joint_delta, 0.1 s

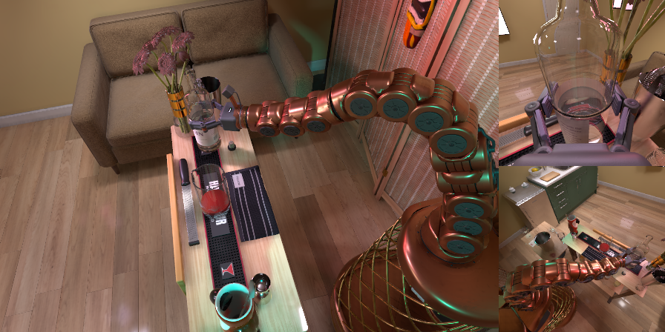R joints 37 10 1 25 -18 -11 8, 702 -435 1129, 88 -46 -11, -45 -89 7, 74. Torso joints 526. Camera 671 321 1780, -9 -62 -78, -98 21 -6

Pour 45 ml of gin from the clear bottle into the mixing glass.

R520477465517519495467490
